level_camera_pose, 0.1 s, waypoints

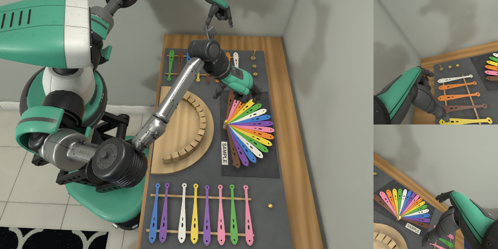R 144 649 501, 0 100 0, 100 0 -4, 96, tips 15 -12 123, 23 106 124, 6 106 125, -10 40 66, -21 39 60. L 134 765 974, -2 95 -31, -97 -9 -24, 72, tips 15 12 123, 15 -106 124, 6 -44 74, -10 -40 66, -21 -39 60. Base. Camera 1768, -1 85 53, 100 1 0
R536662375500600500600500496096t500500500i500500500m500500500r500500500l500500500 L534691493498595469403491476072t500500500i500500500m500500500r500500500l500500500 B500500500

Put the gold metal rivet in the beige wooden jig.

L539694491498597474404491474071
